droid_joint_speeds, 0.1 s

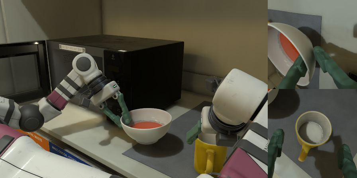R joints 24 79 79 -82 76 -33, 496 -408 116, 57 33 -75, 50 -87 0, 100. L joints 59 -10 78 -149 103 -123, 491 -131 77, 18 -60 -78, -22 75 -63, 7. Torso joints 583. Camera -7 -581 400, 73 61 -31, 64 -77 0

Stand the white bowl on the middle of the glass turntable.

[0.00, 0.39, -0.01, 0.31, 0.14, 0.02, 0.00, -0.15, 0.17, 0.21, 0.43, 0.21, -0.28, 1.00, 0.000]
